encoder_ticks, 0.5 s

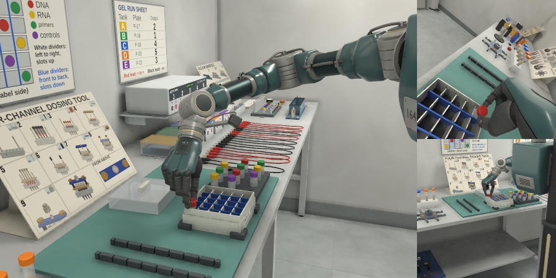R joints 73 56 -88 98 104 -50 -42, 514 -137 75, -3 1 -100, 29 96 0, 9, tips 15 29 125, 15 60 126, 7 45 63, -10 42 56, -22 42 51. Torso joints 695. Camera 420 603 439, 6 -96 -28, -100 -6 -2
2876,2690,1047,3162,3232,1483,1572,9,15,29,125,15,60,126,7,45,63,-10,42,56,-22,42,51,695

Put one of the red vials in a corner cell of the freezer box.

2874,2689,1047,3160,3232,1484,1570,11,15,27,125,15,62,126,7,45,63,-11,43,56,-21,41,51,695
